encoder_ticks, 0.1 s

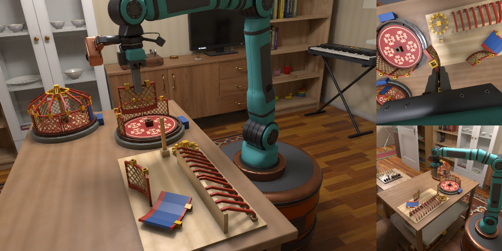R joints 23 3 91 1 85 16, 652 -234 249, 1 1 -100, 64 77 1, 7. Base. Camera 1317 313 489, -80 -45 -40, -47 88 -6
2309,2083,3083,2064,3021,2235,7,0,0,2048

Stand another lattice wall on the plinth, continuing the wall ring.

2375,2063,3109,2059,3016,2426,0,0,0,2048
